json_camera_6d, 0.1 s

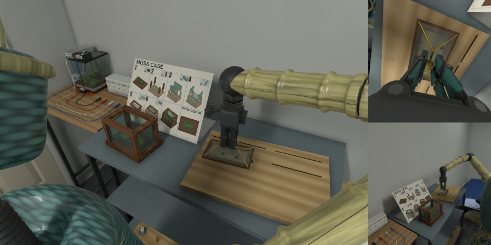R 157 65 816, 5 81 59, 38 -56 74, 18. Camera 660, -5 -81 -59
{"arm": {"position": [0.157, 0.065, 0.816], "rotation": [-0.923, -0.188, 0.336, 0.382, -0.559, 0.736], "gripper": 0.018}}

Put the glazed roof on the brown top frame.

{"arm": {"position": [0.133, 0.022, 0.795], "rotation": [-0.918, -0.196, 0.344, 0.393, -0.557, 0.732], "gripper": 0.000}}
